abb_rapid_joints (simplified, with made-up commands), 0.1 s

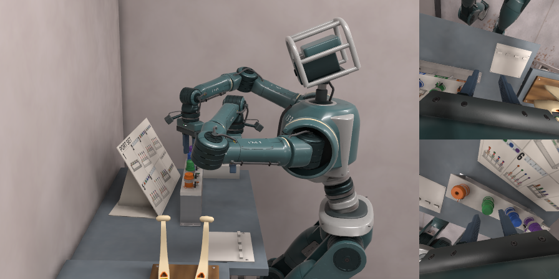R joints 112 9 -106 79 -66 83 10, 478 5 983, -1 0 -100, 82 -57 -1, 42. L joints 98 43 -76 134 -72 100 -71, 288 132 995, -1 0 -100, -27 96 0, 45. Torso joints 333. Base. Camera -24 1522 1525, 26 -92 -29, -96 -28 2
T_ROB_R: MoveAbsJ [111.9,9.2,-105.6,79.1,-65.9,83.4,10.0], v10, fine, tool0;
T_ROB_R: g_MoveTo 41.6;
T_ROB_L: MoveAbsJ [97.5,43.4,-75.6,134.1,-71.9,99.8,-71.3], v10, fine, tool0;
T_ROB_L: g_MoveTo 44.9;
Set_torso [333.3];
Set_base [0.0,0.0,0.0];

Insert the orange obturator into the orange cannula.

T_ROB_R: MoveAbsJ [114.6,17.6,-104.9,85.4,-65.5,85.7,8.2], v400, fine, tool0;
T_ROB_L: MoveAbsJ [97.6,43.3,-75.6,134.0,-71.9,99.8,-71.2], v10, fine, tool0;
